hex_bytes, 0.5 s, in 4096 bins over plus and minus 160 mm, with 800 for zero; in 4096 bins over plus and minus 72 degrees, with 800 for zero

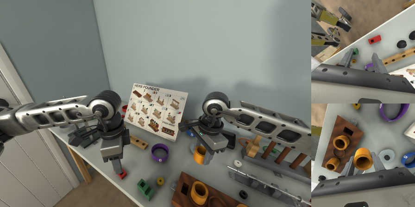R 169 338 263, 0 100 1, -25 -1 97, 47. L -122 324 229, 0 100 0, -25 0 97, 55. Base. Camera 475, 0 44 90, 100 0 0

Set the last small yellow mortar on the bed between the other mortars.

7F631E8B2800800800AA18008008008008008007F8800800800
